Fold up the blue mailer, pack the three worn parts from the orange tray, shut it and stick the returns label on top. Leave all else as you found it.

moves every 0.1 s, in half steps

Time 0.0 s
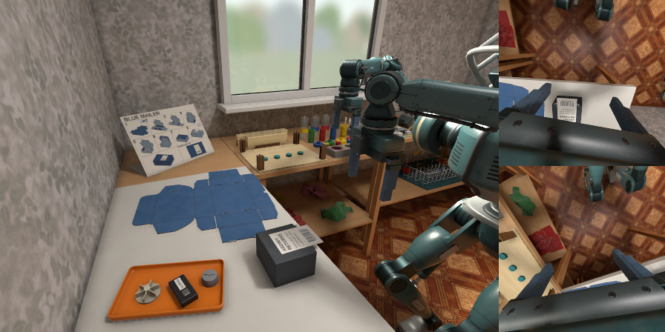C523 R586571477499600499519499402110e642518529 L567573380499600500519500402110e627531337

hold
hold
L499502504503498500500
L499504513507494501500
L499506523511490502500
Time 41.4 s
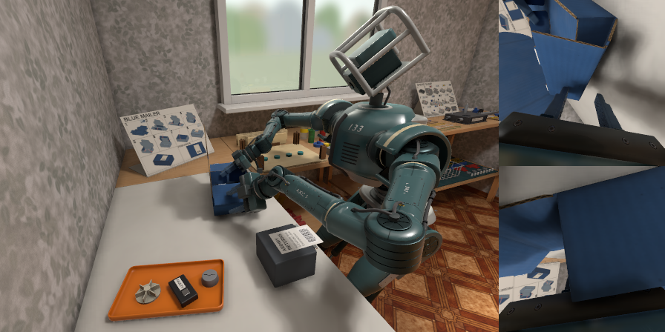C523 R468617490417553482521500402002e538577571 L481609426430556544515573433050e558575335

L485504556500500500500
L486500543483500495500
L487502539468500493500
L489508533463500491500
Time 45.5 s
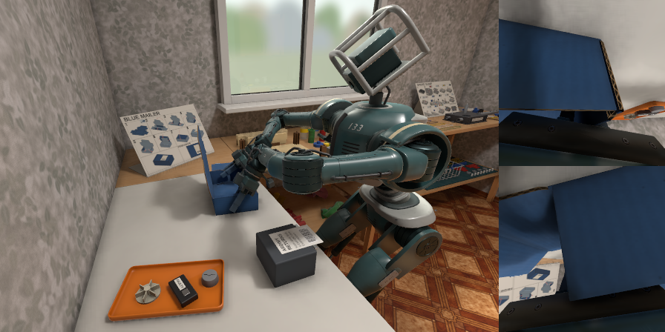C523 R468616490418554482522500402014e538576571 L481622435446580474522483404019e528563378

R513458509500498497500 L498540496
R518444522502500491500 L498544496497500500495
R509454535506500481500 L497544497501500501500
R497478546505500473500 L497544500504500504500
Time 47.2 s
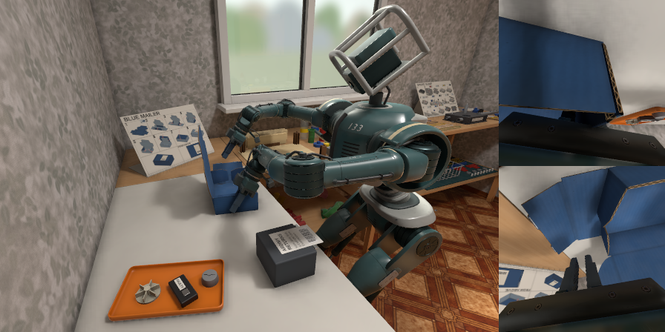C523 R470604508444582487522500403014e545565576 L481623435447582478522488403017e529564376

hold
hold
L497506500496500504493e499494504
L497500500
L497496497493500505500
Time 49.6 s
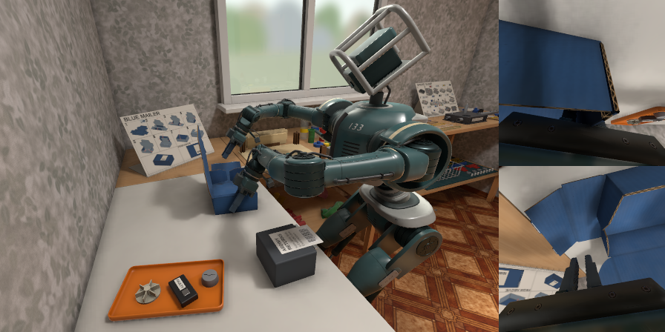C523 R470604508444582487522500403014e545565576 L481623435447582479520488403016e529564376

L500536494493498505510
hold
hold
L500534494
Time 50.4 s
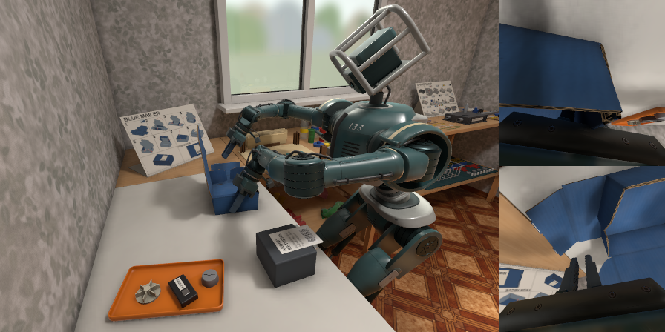C523 R470604508444582487522500403014e545565576 L481623436447582479520488403019e529564376

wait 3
L498536496
L497538497
L499538499
L499540499
L499542499
L499544499
hold
hold
L497530500
L497516500496496507500
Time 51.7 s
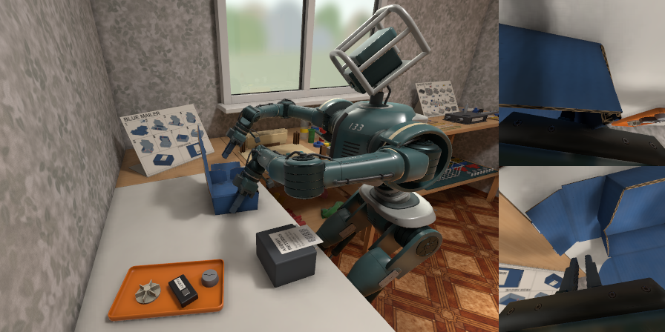C523 R470604508444582487522500403014e545565576 L481624436448583479520488403019e529565376

Re499500499 L497502500e499494507
L496492499496498510500e499490504
L496492502e499492504
L497496500499498507500e499496504
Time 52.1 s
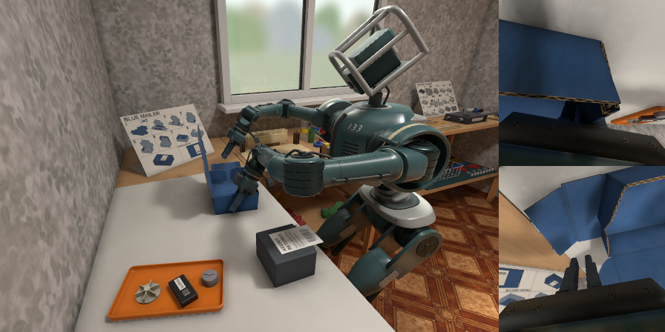C523 R470604508444582487522500403014e545565577 L481622436447582479521488403018e529563376

hold
hold
L499500499497500503497
L499502499496500502496
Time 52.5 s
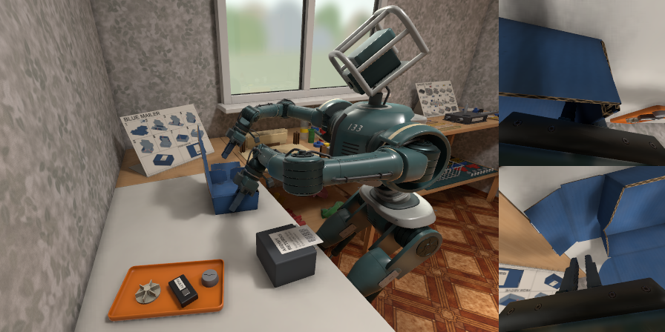C523 R470604508444582487522500403014e545565576 L481622436446581478522488403017e529563377

L499502499496500502508
L500502497496498502508
hold
hold
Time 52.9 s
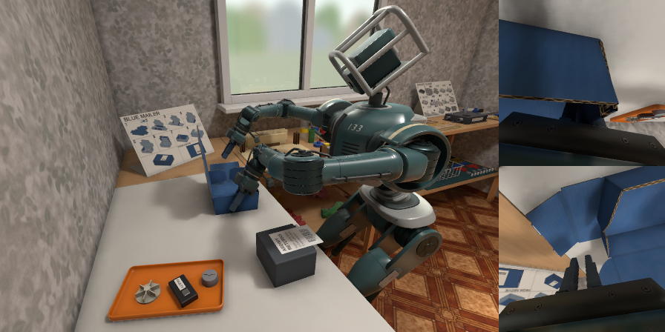C523 R470604508444582487522500403014e545565576 L481622436445581477522488403016e528563377

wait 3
L499510499
L499516499
L499524499
L500532497
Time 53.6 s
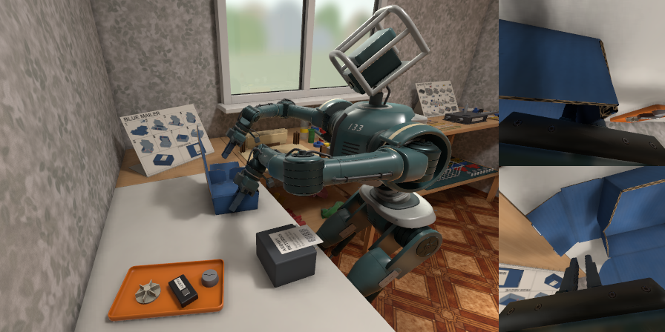C523 R470604508444582487522500403014e545565576 L481622436445580478522488403016e528563377

L500536497
L500540497496500499500
L498542496494500500500
L498542496
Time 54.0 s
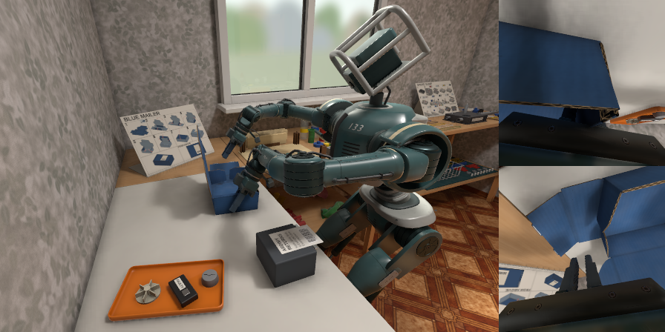C523 R470604508444582487522500403014e545565576 L481623436446581478522488403016e528564377

hold
hold
hold
hold
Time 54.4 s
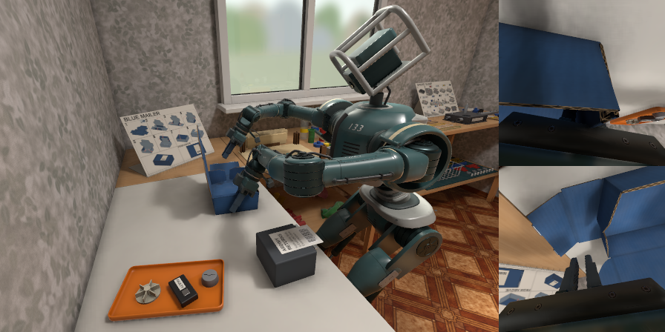C523 R470604508444582487522500403014e545565576 L481623436447582478522488403016e528564377

hold
hold
hold
hold
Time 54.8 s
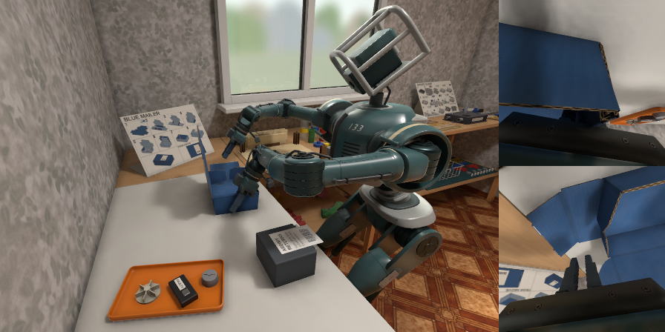C523 R470604508444582487522500403014e545565576 L481623436447582478522488403016e528564377

hold
hold
hold
hold
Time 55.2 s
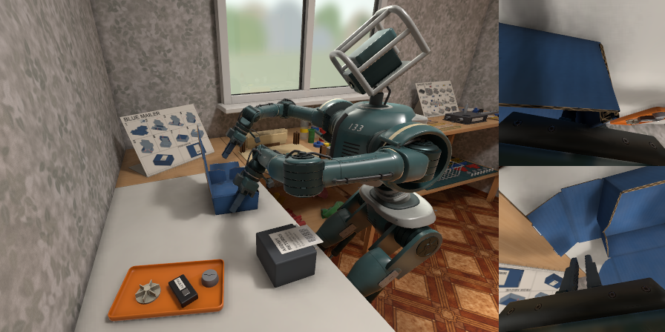C523 R470604508444582487522500403014e545565576 L481623436447582478522488403016e528564377

hold
L497538497496500504509
hold
hold
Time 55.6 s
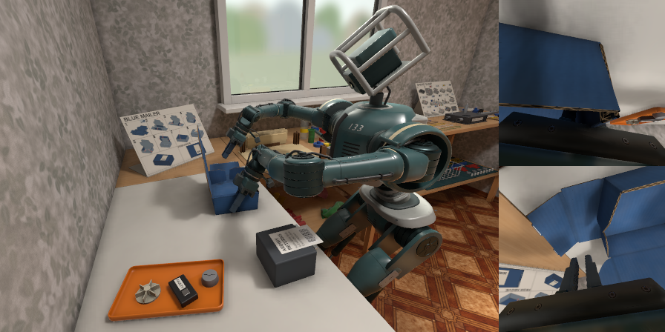C523 R470604508444582487522500403014e545565576 L481623436447582478522488403016e528564377

L496540496
hold
L496540496495500506509
hold
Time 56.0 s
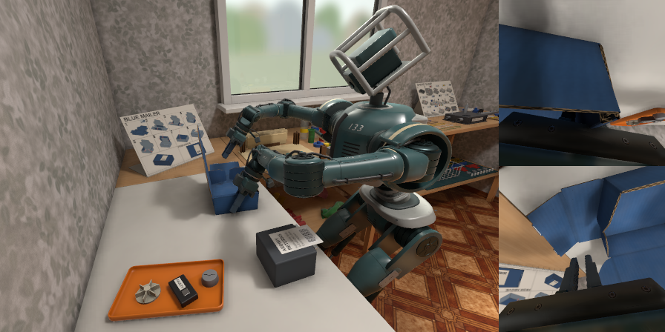C523 R470604508444582487522500403014e545565576 L481624436448582478521488403017e528565377

hold
hold
L496538496
hold
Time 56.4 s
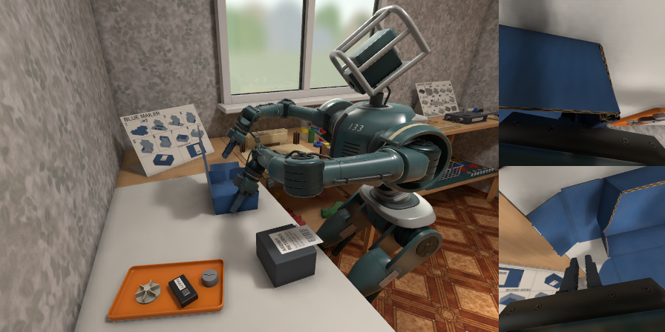C523 R470604508444582487522500403014e545565576 L481624436448583478521488403017e528565377

L496538496493500507510
L497538495491500508504
L497538495489500506500
L497540492490500505500
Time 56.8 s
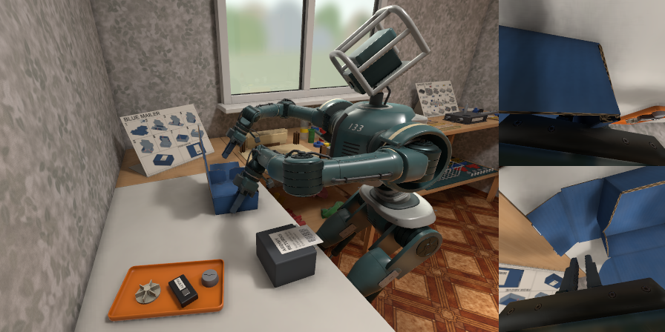C523 R470604508444582487522500403014e545565576 L481624436448582476521485403022e528564378

L497542492489500504500
L497544492
hold
L497546492
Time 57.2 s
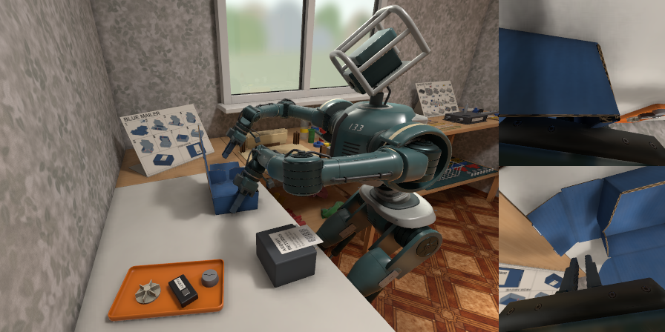C523 R470604508444582487522500403014e545565576 L481624436448582475520484403022e528564378

hold
hold
R494504500
hold
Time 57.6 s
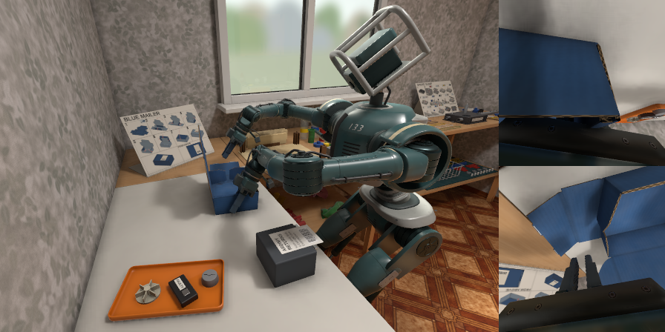C523 R470604508444582487522500403014e545565576 L481624436448582475520484403021e528564378

L495546493
L491546495
L490546496
L489548498
L496504499500500500500
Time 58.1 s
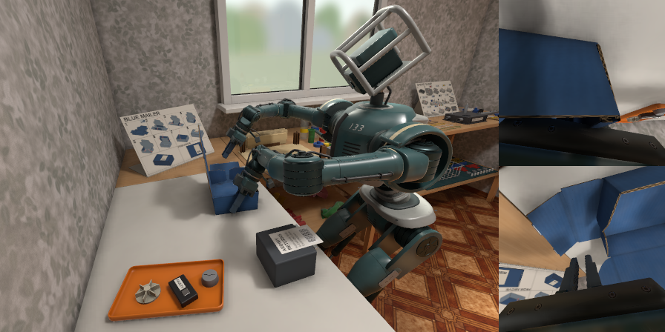C523 R470604508444582487522500403014e545565576 L481624436448582475519483403021e528564378

hold
L494506500
hold
hold
